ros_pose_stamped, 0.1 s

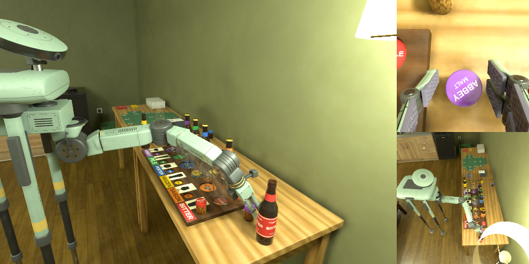R 870 -339 55, 52 8 -85, 15 -99 0, 61. Base. Camera 446 -971 602, 29 90 -33, 95 -30 2
pose: {position: {x: 0.8697, y: -0.3386, z: 0.0553}, orientation: {x: -0.959, y: -0.073, z: -0.274, w: 0.021}}
gripper: {position: 0.0607}
base: {forward: 0.0000, left: 0.0000, turn_left: 0.000}

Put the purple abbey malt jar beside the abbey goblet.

pose: {position: {x: 0.8694, y: -0.3389, z: 0.0547}, orientation: {x: -0.959, y: -0.072, z: -0.274, w: 0.021}}
base: {forward: 0.0002, left: 0.0000, turn_left: 0.000}
